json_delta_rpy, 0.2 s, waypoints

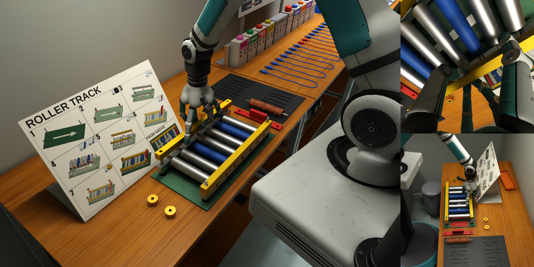R 552 12 85, -1 3 -100, 98 21 0, 15, tips 0 -17 145, 89 -29 145, 9 12 145, -9 12 146, -89 -29 145. Base. Camera -41 501 662, 60 -50 -63, -65 -76 -1

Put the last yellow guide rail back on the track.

{"arm": {"position": {"x": 0.5, "y": -1.3, "z": 0.0}, "rotation": {"roll": 0.2, "pitch": 0.1, "yaw": 0.2}, "grip": 0.11, "thumb": {"thumb_x": 0.0, "thumb_y": 33.3, "thumb_z": -27.1}, "index": {"index_x": 0.1, "index_y": 0.0, "index_z": -0.1}, "middle": {"middle_x": -3.0, "middle_y": -27.8, "middle_z": -17.1}, "ring": {"ring_x": 2.5, "ring_y": -27.9, "ring_z": -16.5}, "little": {"little_x": -0.6, "little_y": -0.9, "little_z": 0.2}}, "base": {"forward": 0.4, "left": 1.0, "turn_left": 0.1}}
